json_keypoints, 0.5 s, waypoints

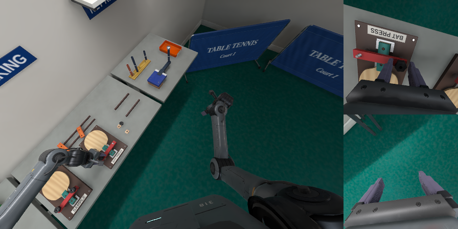R 473 -355 95, 17 9 -98, 37 -93 -2, 94. L 330 431 71, 0 0 -100, -74 67 0, 42. Base. Camera 214 -14 864, 35 -9 -93, -24 -97 0
{"right": {"points": [452.7, -366.1, 213.0, 451.7, -302.2, 96.5, 493.4, -408.3, 93.8]}, "left": {"points": [330.6, 430.8, 191.1, 307.4, 451.9, 71.2, 353.4, 410.6, 71.0]}, "base": [0.0, 0.0, 0.000]}

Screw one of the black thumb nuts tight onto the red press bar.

{"left": {"points": [331.0, 430.8, 190.4, 322.4, 436.4, 70.5, 339.5, 426.1, 70.4]}, "base": [-0.1, 0.1, 0.000]}
